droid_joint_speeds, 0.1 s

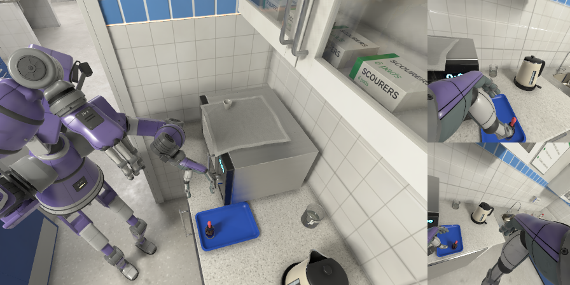R joints 160 12 -80 71 -81 106 -118, 419 18 1457, 0 0 -100, 100 0 0, 96, tips 15 -12 123, 21 106 124, 4 106 125, -13 107 122. L joints 60 50 -28 133 33 -93 103, 511 192 1125, 45 -47 -76, -73 -68 -2, 72, tips 15 -3 124, 21 -90 125, 4 -90 125, -12 -91 122. Torso joints 480. Camera 774 -155 1857, -35 59 -73, 86 51 0

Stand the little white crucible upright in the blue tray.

[0.00, 0.00, 0.00, 0.00, 0.00, 0.00, 0.00, 0.00, 0.000, 0.000, 0.000, 0.000, 0.000, 0.000, 0.000, 0.000, 0.000, 0.000, 0.000, 0.000, 0.68, 0.11, 0.22, -0.17, 0.80, -0.41, -0.48, 0.25, 0.000, 0.000, 0.000, 0.000, 0.000, 0.000, 0.000, 0.000, 0.000, 0.000, 0.000, 0.000, 0.000]
